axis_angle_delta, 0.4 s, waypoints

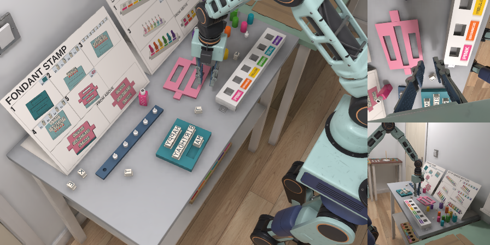R 493 -36 80, 0 1 -100, -93 -36 0, 26. Base. Camera 75 722 1156, 30 -45 -84, -83 -55 0

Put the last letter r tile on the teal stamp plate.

position: 6.8 -15.0 0.1; rotation: -0.01 -0.03 1.00 10.4
base: 0.0 0.0 0.0
